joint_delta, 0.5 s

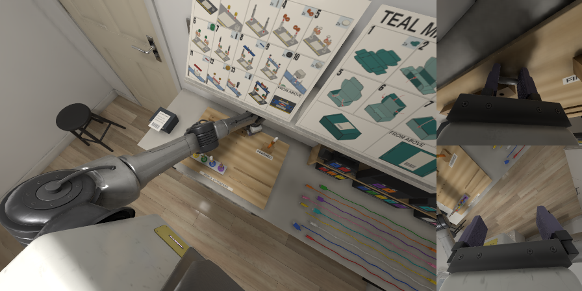R joints 114 73 -72 130 -55 115 -90, 300 -330 596, 0 0 -100, -39 -92 0, 94. L joints 51 0 -46 28 36 -73 -14, 636 118 38, 0 0 -100, -57 -82 0, 34. Torso joints 550. Base. Head 37 69. Camera 205 33 813, 29 22 -93, 60 -80 0

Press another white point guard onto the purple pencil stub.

R500500500500499500500500 L430583442778518390342466 B500500500
